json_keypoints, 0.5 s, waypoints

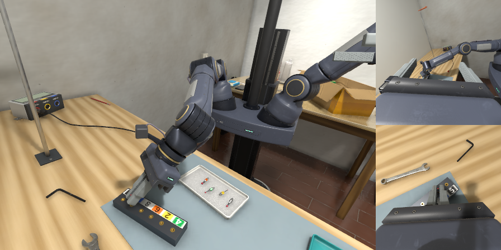R 777 -39 48, 54 -35 -76, -54 -84 0, 6. L 457 280 389, 27 -96 -7, -92 -23 -32, 110. Camera 994 225 405, -77 -46 -45, -54 84 7
{"right": {"points": [711.7, 3.3, 139.5, 783.9, -27.6, 47.8, 769.8, -49.6, 47.8]}, "left": {"points": [424.5, 395.3, 396.9, 397.0, 264.8, 367.9, 516.4, 295.2, 409.3]}}

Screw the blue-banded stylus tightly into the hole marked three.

{"right": {"points": [705.8, -9.3, 139.4, 783.7, -23.9, 47.7, 770.4, -55.5, 47.8]}, "left": {"points": [424.5, 395.1, 397.0, 397.0, 264.7, 367.8, 516.4, 295.0, 409.4]}}
